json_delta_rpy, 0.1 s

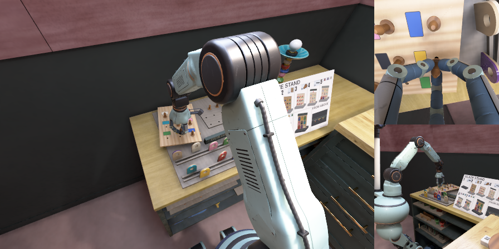R 519 16 85, 0 0 -100, -68 73 0, 7, tips 0 -12 146, 10 5 147, -10 6 146. Base. Camera 45 180 697, 61 -25 -75, -38 -92 0

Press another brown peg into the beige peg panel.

{"arm": {"position": {"x": 0.1, "y": 0.0, "z": -4.2}, "rotation": {"roll": -0.7, "pitch": -0.3, "yaw": 0.0}, "grip": 0.00}}
